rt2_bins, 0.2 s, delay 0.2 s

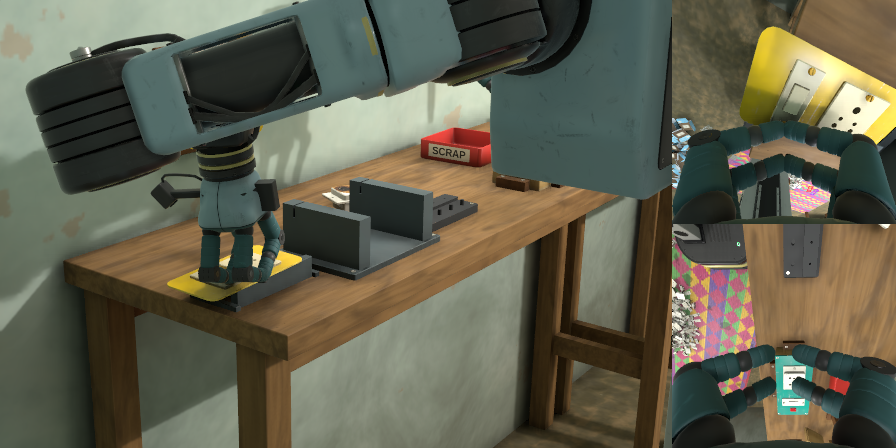R 394 -431 144, 0 0 -100, 100 0 0, 14, tips 19 -15 109, 19 15 109, -19 15 109, -19 -15 110. L 401 139 26, -8 -11 -99, 37 -93 8, 0, tips 19 6 109, 19 -6 109, -19 -4 108, -19 5 108. Base. Camera -313 898 434, 59 -75 -31, -79 -62 0

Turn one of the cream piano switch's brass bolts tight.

0 128 128 128 128 128 128 224 128 128 128 128 128 128 128 128 128 128 128 128 129 130 128 131 126 101 255 128 128 128 128 128 129 128 128 128 128 128 128 128 128 128
